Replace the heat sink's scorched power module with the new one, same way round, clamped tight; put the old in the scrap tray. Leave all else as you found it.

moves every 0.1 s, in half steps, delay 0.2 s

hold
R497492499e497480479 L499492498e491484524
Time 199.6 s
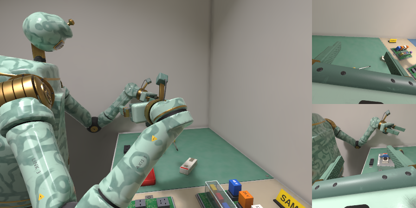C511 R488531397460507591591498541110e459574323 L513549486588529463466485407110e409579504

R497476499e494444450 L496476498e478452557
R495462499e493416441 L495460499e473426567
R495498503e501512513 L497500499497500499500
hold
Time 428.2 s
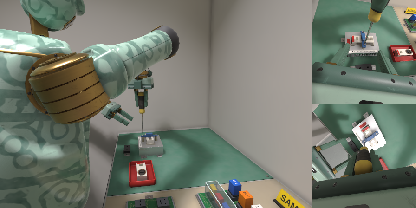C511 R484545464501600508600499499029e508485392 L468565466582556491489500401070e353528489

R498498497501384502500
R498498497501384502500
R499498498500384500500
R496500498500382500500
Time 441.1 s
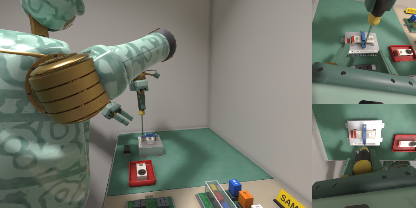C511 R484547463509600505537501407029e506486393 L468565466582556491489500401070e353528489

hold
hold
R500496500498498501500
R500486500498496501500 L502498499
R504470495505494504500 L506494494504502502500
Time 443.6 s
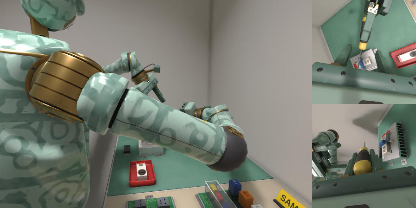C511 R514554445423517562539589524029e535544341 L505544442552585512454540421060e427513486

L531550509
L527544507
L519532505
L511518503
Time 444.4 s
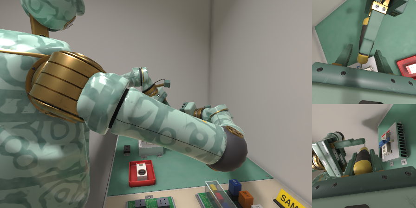C511 R514554445423517562539589524029e535544342 L514557445552584513455540420057e429523483

L500498500500500500460
R499500498502500499500 L498498501500500500490
R499500498 L497498499500500500490
L499498498500498500490
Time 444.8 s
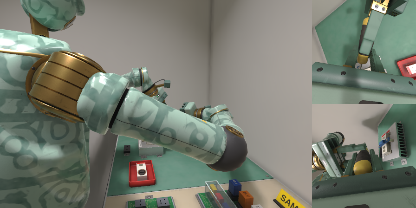C511 R514554445423517562539589524029e535544342 L514557445552584513455540420030e429523483

hold
hold
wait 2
R500500500500500500526
hold
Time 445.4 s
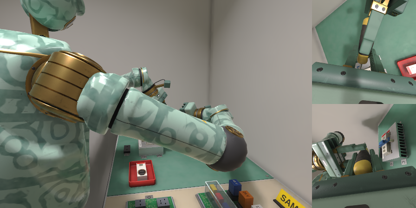C511 R514555445423517561539589524029e535544342 L514557445552584513455541420030e430523483

hold
hold
R502498496
R510496489
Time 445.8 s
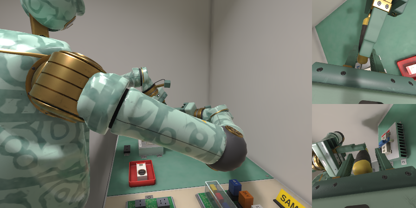C511 R514555445423517561539589524055e535544342 L514557445552584513456540420030e430523483

R526492477
R550488459
R566486447 L499500503499498498500
R570484445 L500504507497490499500
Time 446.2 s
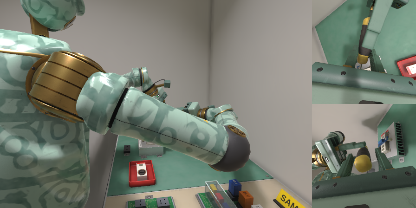C511 R521553440423517562539589524055e537542338 L514557445552584513456540420030e430523483

R560484453500500500500 L501508518495476499500
R542488466 L504514530489458497500
R521494481 L505520539486442497500
R508498493 L504526546484432496500
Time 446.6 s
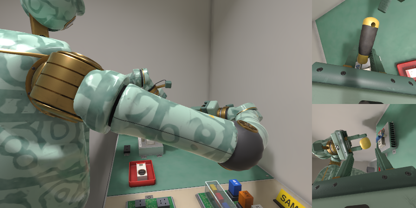C511 R534550430423517562539589524055e539538333 L514560449550584518472536411030e430523483

L504526549484426496500
L502528550484424496500
R497498499 L504528549483424494500
L503528547483426494500
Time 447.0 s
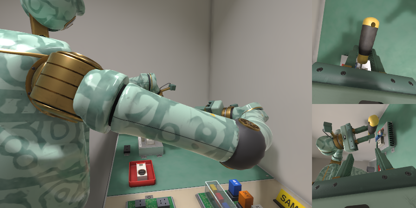C511 R535550429423517562539589524055e539538333 L515566459538587532524525406030e433523480

L503528547483424494500
L502528546483424494500
L502528546483424494500
L502528543483426494500
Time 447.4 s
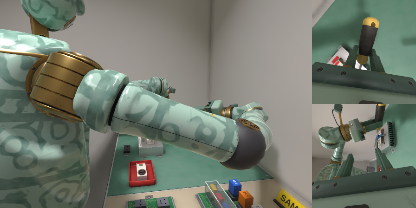C511 R535550429423517562539589524055e539538333 L516573470521590538572512432030e437524477

L502528543483426494500
L504528542483426494500
L504532537484432496500
L504538530486444497500
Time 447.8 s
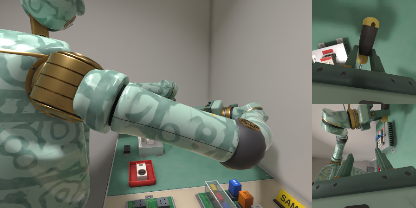C511 R535550429423517562539589524055e539538333 L517580479503595531598503481030e443525471

L502538522491460496500
L500532512496478498500
L500524504499490498500
hold
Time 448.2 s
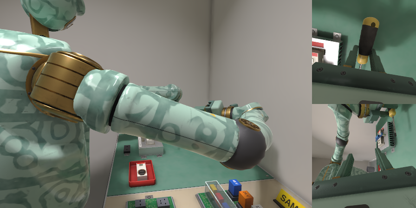C511 R535550429423517562539589524055e539538333 L517589484495597524599501514030e448527464

hold
hold
L500510500
L500524500
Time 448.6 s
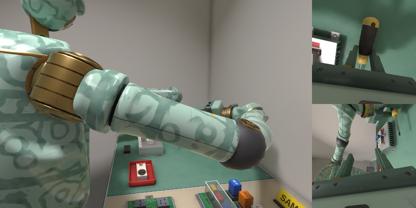C511 R535550429423517562539589524055e539538333 L518590484496597524599501515030e448527463

L499536498
L500538500
L500528500
L499514498502500499526
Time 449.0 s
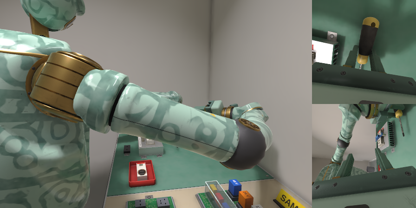C511 R535550429423517562539589524055e539538333 L518597484495597524599501515030e449530460

L499506498
hold
hold
hold
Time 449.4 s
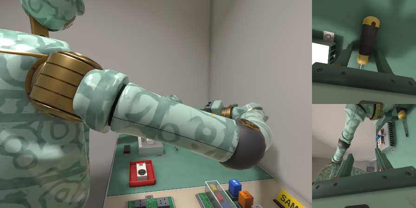C511 R535550429423517562539589524055e539538333 L517599484495597524599501515056e450531459

hold
L501488497
L501474495500500500510
L499448491
L500424488500500500516
L500408488
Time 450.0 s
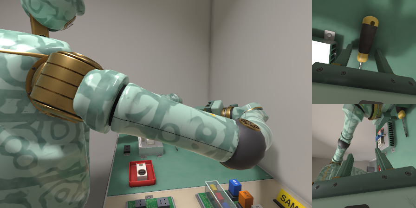C511 R535550429423517562539589524055e539538333 L518595483495597524599501515066e449529462

L499406491500500500507
L499426494e499460514
L498450497
L499476498
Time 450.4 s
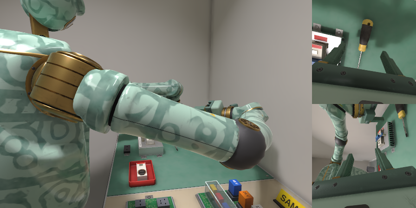C511 R535550429423517562539589524055e539538333 L518576481496597524599500514090e447521466

hold
hold
hold
hold
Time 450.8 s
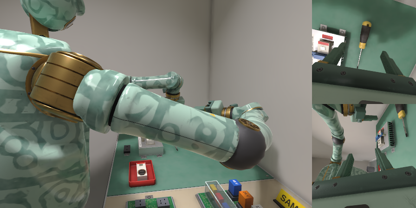C511 R535550429423517562539589524055e539538333 L518572481496597524599501514090e448519466

hold
hold
hold
hold
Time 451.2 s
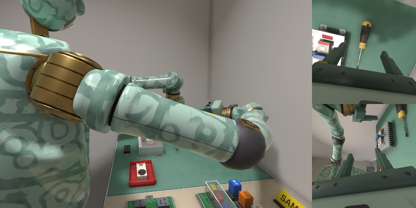C511 R535550429423517562539589524055e539538333 L518572481496597524599501514090e448519466

hold
hold
hold
hold
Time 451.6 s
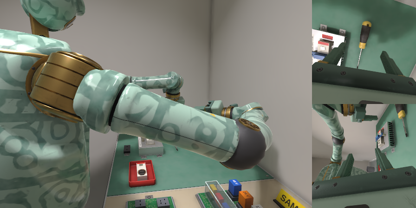C511 R535550429423517562539589524055e539538333 L518572481496597524599501514090e448519466

done
